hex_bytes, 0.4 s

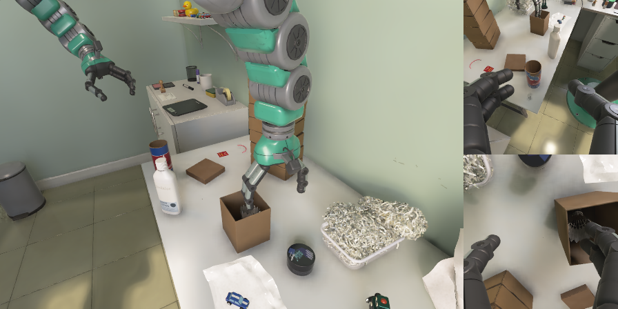R 75 363 426, 0 100 0, -96 0 -29, 107, tips 0 -63 146, 12 63 147, -12 60 147. L -351 207 731, 59 57 -57, -70 0 -72, 71, tips 0 44 145, 12 -43 147, -12 -43 147. Camera 458, -3 52 86, 100 6 0

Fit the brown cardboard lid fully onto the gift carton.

5F58D05378147F99CB2E48008218088007DE8088007DD8078008008008008008006F3800800800800800800800800800
